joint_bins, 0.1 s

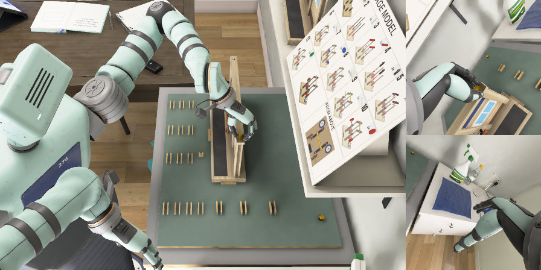R joints 136 60 -87 127 -122 97 -112, 430 -54 282, 0 0 -100, 100 0 0, 81, tips 13 -10 103, 18 89 104, 3 90 105. L joints 115 120 -94 134 98 -79 83, 429 393 214, 0 0 -100, -96 -29 0, 14, tips 13 -26 104, 18 -53 105, 3 -52 105. Torso joints 168. Base. Camera 746 -316 1106, -34 56 -76, 85 53 0

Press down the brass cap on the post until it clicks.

128 128 128 128 128 128 128 255 128 128 128 128 128 128 128 128 128 128 128 128 128 128 128 128 31 128 131 128 128 129 128 128 129 128 128 128 128 128
